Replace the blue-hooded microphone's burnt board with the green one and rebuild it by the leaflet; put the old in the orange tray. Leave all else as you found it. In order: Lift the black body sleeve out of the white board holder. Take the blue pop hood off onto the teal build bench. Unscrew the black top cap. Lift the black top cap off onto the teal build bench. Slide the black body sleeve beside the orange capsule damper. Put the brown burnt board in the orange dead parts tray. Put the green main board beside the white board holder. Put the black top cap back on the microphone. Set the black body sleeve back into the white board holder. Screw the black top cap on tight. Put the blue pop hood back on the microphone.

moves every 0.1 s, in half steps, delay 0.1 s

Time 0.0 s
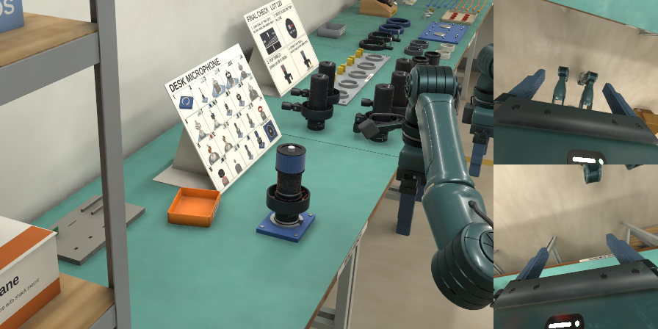C525 R625648569500600499459499409110e700593580 L571634490500600500541500591110e573613422

hold
B503499499
B510497495
B520494490
B530491486
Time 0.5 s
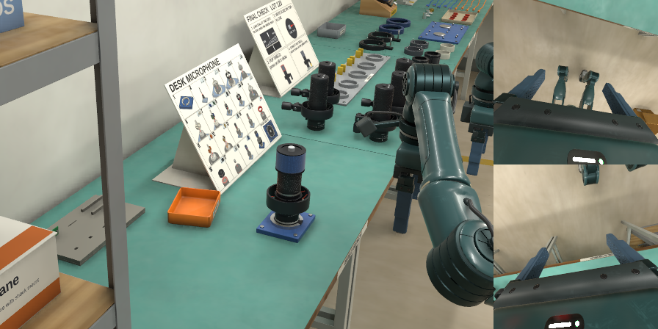C525 R624647572500600500458500409110e698593583 L568633494500600501542500591110e569613427

B539488482
B546485478
B553483474
B558481472
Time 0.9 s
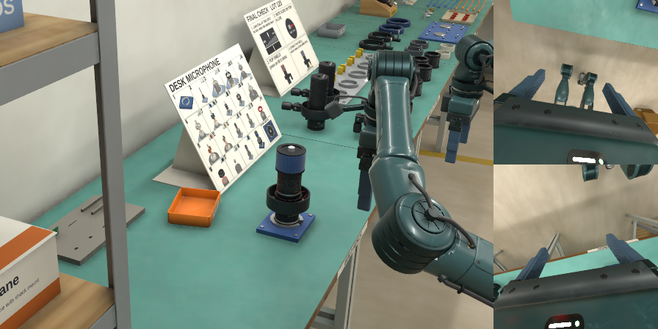C525 R617648587500600500453500412110e693593591 L557633511500600501547500588110e558613441

B563479470
B565478469
B566478468
B564479469
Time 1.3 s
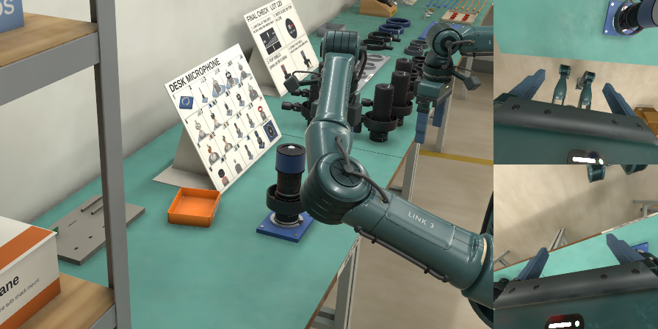C525 R608648612500600499446499416110e684593608 L542634542500600500554500584110e536613470

B562480470
B559481471
B553483474
B546485477
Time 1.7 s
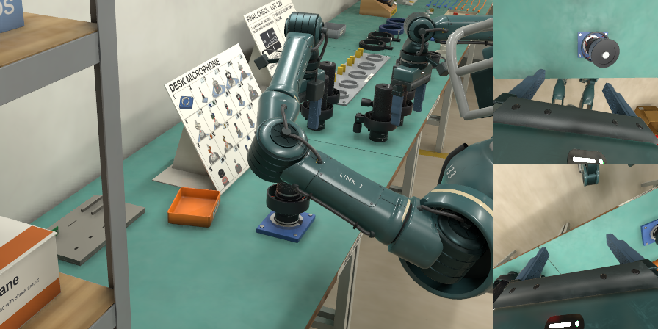C525 R601648636500600499438499421110e677593627 L529634573500600500562500579110e517613503

B539487481
B531490485
B521494490
B511497495
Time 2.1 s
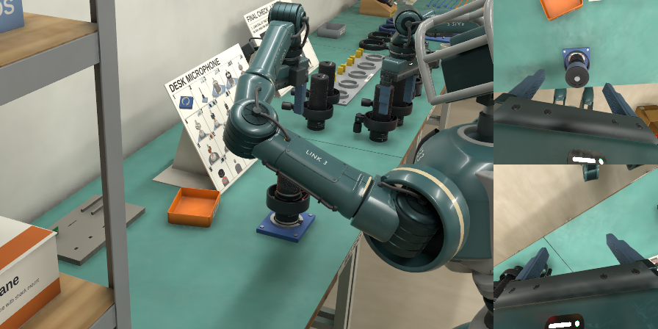C525 R598648651500600499434499425110e673593639 L523634592500600500566500575110e506613525

hold
hold
hold
hold
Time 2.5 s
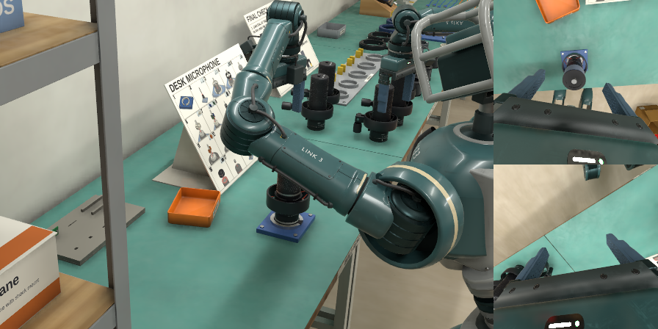C525 R598648652500600499434499425110e672593641 L522633593500600500566500575110e504613528

hold
E508502
E530506
E562513
E596520
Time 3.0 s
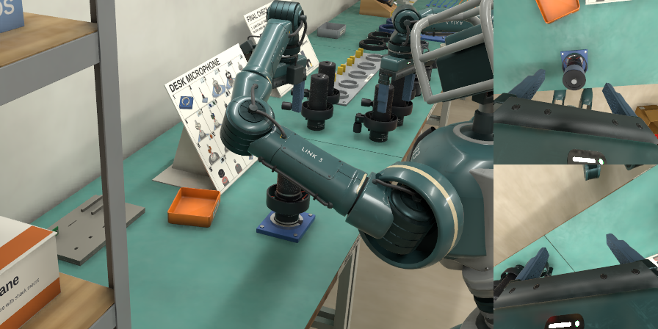C525 R598648653500600500434499425110e672593641 L522634593500600501566500575110e504613528

E622526
E636529
E635529
E619525
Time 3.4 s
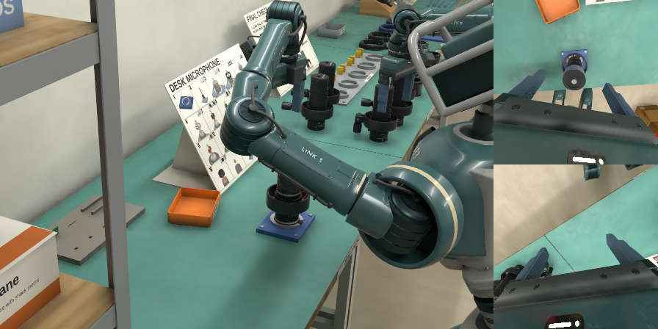C525 R598648653500600500434499425110e672593641 L522634593500600501566500575110e504613528

E590519
E553511
hold
hold
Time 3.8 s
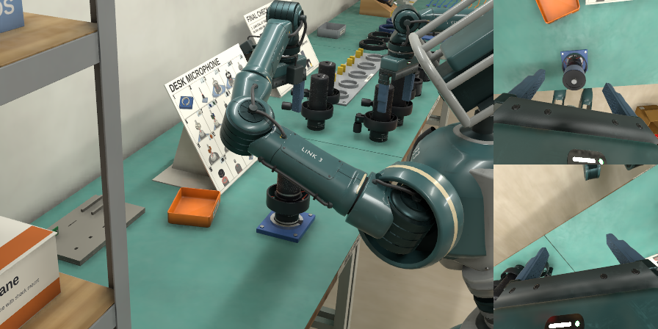C525 R598648653500600500434499425110e672593641 L522634593500600501566500575110e504613528

hold
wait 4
R502500502500502500500
R504498504498504502500
R506498505496510506500
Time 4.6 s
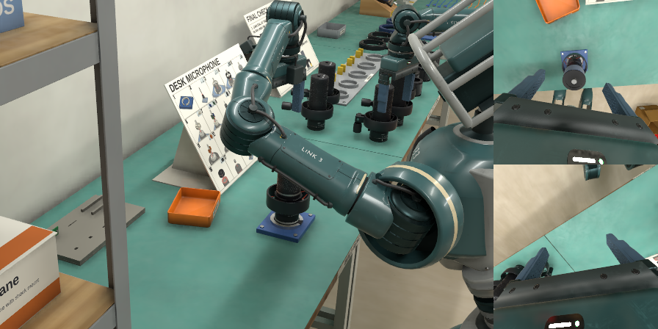C525 R598648653500600500434499425110e672593641 L522634593500600501566500575110e504613528

R511498507495514510500e526510496
R513498511493518513500e532512493
R515498513489524515500e538520495
R515498515486528519500e544528496
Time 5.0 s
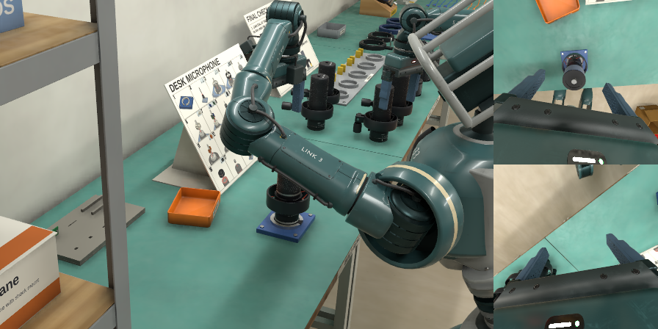C525 R600647655491600495426490434110e679597640 L522634593500600501566500575110e504613528

R515498513484528521500e548534496
R513500513482530524500e548540496
R511504511478532526500e548548498
R507504509472534528500e548556500
